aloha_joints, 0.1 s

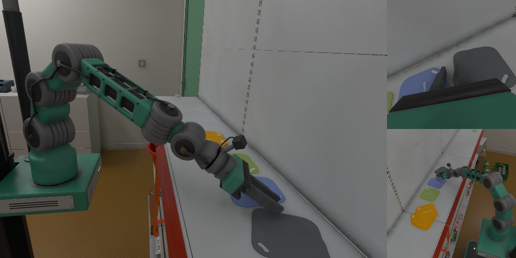R joints 39 16 29 75 -16 3 -9, 680 -388 1073, 80 -30 -53, -35 -94 0, 30. Torso joints 537. Camera 368 -813 1417, 21 92 -33, 98 -20 6
[0.687, 0.275, 0.502, 1.315, -0.280, 0.055, -0.164, 0.28, 0.537]

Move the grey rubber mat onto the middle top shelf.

[0.693, 0.257, 0.496, 1.322, -0.285, 0.072, -0.161, 0.37, 0.537]
